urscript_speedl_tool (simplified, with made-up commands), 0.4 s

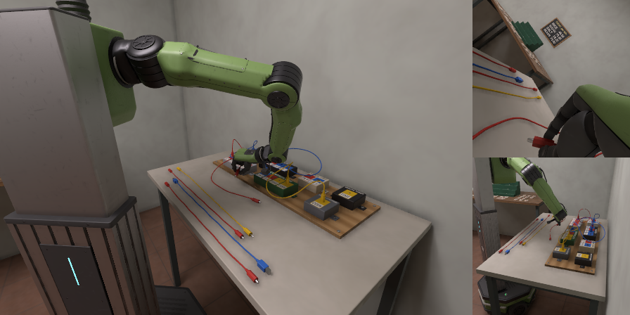R -1 383 852, -24 84 49, -84 -43 32, 2, tips 16 35 125, 18 58 126, 6 45 62, -10 40 57. Base. Camera 1258, -1 36 93, 100 2 0

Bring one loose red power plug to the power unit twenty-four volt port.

speedl(in_tool([-0.130, 0.173, 0.023, 0.00, -0.39, -0.15]), a=5)
rq_move(255)
set_thumb([0.000, 0.000, 0.000])
set_index([0.000, 0.000, 0.000])
set_middle([0.000, 0.000, 0.000])
set_ring([0.000, 0.000, 0.000])
set_base([0.000, 0.000, 0.000])
